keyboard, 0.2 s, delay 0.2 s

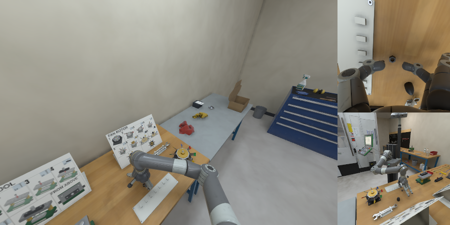R -176 836 403, -5 100 4, -80 -6 60, 41, tips 0 -33 158, 30 122 159, 0 31 160, -30 125 157. Base. Camera 870, 0 54 84, 100 0 0

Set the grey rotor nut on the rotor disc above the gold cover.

> f1 x2 thumb 0 2 0 index 0 -1 1 middle 0 -3 0
